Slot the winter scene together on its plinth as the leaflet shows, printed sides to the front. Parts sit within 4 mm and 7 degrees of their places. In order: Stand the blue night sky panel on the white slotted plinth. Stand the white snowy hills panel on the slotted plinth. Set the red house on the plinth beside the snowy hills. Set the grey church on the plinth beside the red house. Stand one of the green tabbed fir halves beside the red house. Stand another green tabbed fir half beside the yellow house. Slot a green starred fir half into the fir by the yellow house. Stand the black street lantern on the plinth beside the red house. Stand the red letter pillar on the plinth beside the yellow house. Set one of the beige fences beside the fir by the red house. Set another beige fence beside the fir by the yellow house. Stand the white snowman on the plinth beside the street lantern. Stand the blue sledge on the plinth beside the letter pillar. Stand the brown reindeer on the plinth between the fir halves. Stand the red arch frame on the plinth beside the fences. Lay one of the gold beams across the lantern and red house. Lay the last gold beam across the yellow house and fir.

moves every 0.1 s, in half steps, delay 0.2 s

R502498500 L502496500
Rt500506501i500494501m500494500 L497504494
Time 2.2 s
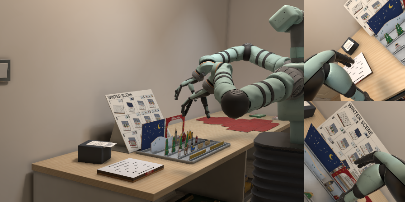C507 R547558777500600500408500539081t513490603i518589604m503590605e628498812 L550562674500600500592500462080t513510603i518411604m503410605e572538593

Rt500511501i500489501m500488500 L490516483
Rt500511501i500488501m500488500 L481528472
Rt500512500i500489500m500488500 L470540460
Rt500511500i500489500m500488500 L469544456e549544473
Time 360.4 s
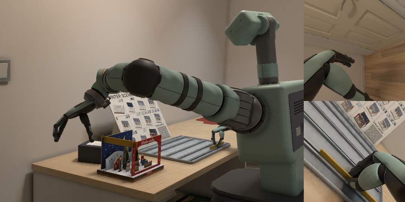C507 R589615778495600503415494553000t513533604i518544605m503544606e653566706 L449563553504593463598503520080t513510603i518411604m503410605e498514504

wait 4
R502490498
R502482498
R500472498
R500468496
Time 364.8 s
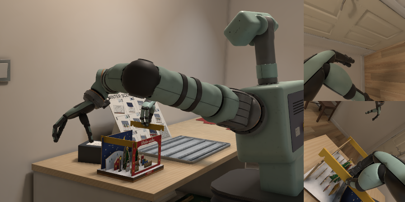C507 R500576689498600492451492413000t513533604i517544605m503543605e578554701 L449564552504593463598503520080t513510603i518411604m503410605e498514503

hold
hold
hold
hold
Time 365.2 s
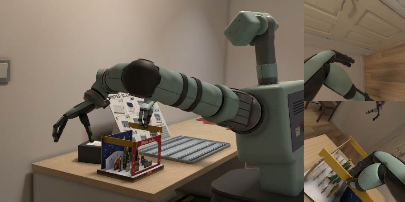C507 R499577688497600492451492413000t513533604i517544605m503543605e578555701 L449564553504593463598503520080t513510603i518411604m503410605e498514503

hold
R504498500
hold
R504496500
R504496500
hold
R504500500500498500500
R506504499496496502500
R506506499496496504500
R504506500
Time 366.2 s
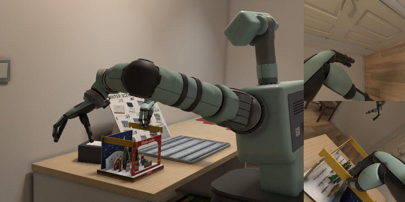C507 R499577688497600492452491413000t513533604i517544605m503543605e578555701 L449564553504593463598503520080t513510603i518411604m503410605e498514503

R504508498
R504508498
R502508500
R502508500
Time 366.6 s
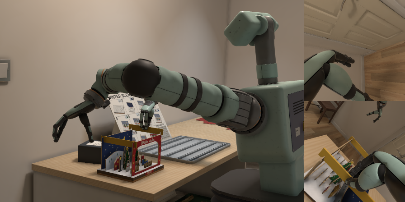C507 R500580688496599490453489412000t513533604i517544605m503543605e579557701 L449564553504593463598503520080t513510603i518411604m503410605e498514503

R504508500
R504508498
R502506498
hold
